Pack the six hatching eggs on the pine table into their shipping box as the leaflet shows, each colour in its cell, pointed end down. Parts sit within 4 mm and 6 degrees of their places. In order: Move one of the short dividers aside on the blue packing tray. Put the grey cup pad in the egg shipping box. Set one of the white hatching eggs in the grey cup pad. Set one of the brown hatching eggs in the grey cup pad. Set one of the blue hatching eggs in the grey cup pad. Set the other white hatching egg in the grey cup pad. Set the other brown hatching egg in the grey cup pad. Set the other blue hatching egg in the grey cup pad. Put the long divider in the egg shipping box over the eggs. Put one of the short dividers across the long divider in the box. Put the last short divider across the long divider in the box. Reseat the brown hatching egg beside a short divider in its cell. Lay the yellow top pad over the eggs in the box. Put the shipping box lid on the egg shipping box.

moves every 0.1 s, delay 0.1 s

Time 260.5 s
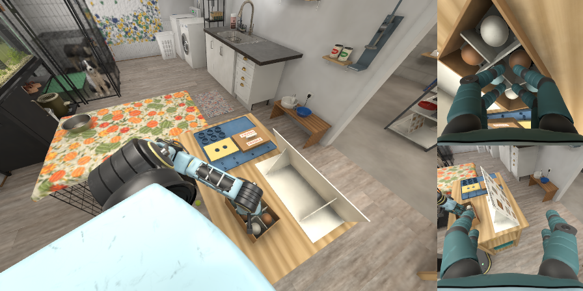C550 R626577236491549587600501509112t519434631i519566631m481566631r481434631e580598156 L529655296517597517402516510011t519512631i519485631m481485631r481511631e453598323 E552549

L500502504t500498501
Lt500497501
Lt499499502
L499501501t499502502
Lt499506502
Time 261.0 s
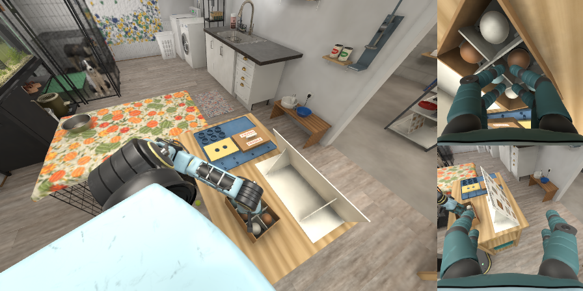C550 R626577236491549587600501509112t519434631i519566631m481566631r481434631e580598156 L530655297517597517402516510005t519506631i519485631m481485631r481511631e453598323 E552549

Lt500509502
Lt501507501
Lt501506500
Lt501506500
Lt501506501
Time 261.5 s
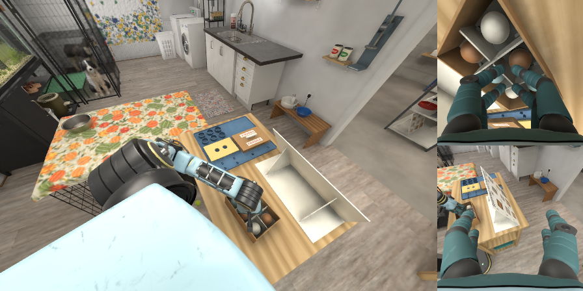C550 R626577236491549587600501509112t519434631i519566631m481566631r481434631e580598156 L530655298517597517402516510009t519510630i519485631m481485631r481511631e452598323 E552549

hold
Lt499503503
Lt498499502
Lt497496501
Lt497497501
